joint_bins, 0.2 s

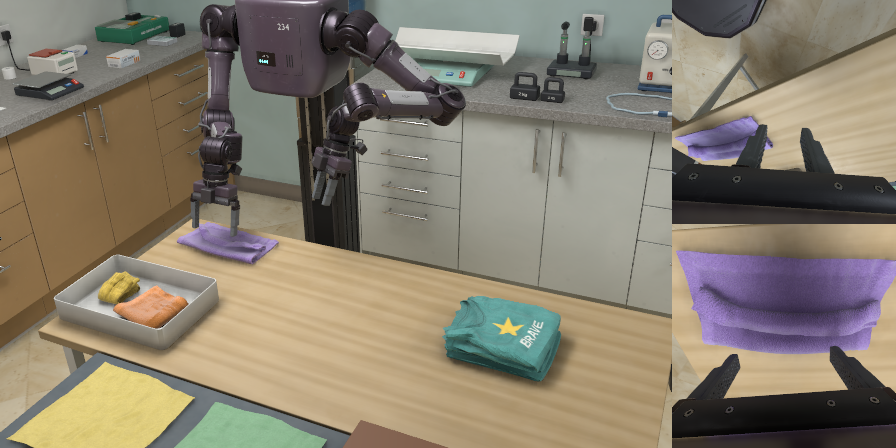R joints 16 0 -43 90 33 -93 7, 493 -7 71, 23 -1 -97, -5 100 -3, 110. L joints -17 51 8 135 -84 -36 87, 350 245 142, 32 -19 -93, 50 87 0, 40. Torso joints 822. Base. Camera 1823 1126 985, -76 -44 -47, -47 88 -5

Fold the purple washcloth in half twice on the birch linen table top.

132 115 137 109 130 128 133 255 128 128 128 128 128 128 128 93 128 128 128 128
